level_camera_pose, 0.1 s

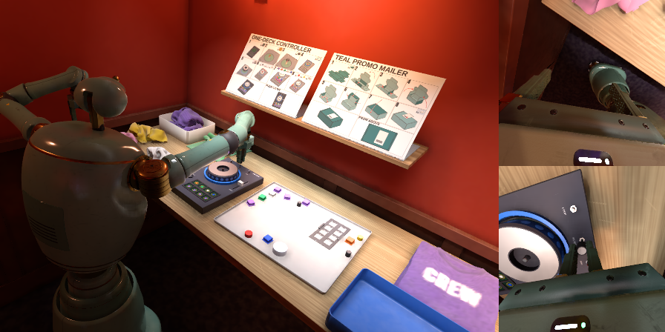R 39 740 1370, 0 100 0, 70 0 72, 18. L -706 627 1383, -1 100 0, 90 1 -43, 110. Base. Camera 826, 5 49 87, 99 -11 0
R510685593500600500570500572018 L324657596499600500590501457110 B500500500

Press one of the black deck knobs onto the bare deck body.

R510686593500600500570500572000 L323657596
